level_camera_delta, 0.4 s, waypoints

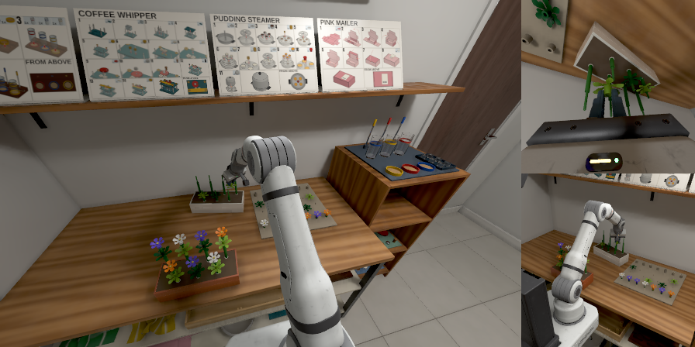R -159 562 741, -33 87 37, -73 2 -69, 12. Base. Camera 765, 0 56 83, 100 0 0

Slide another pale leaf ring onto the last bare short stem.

R478517503500500500488 B500500500
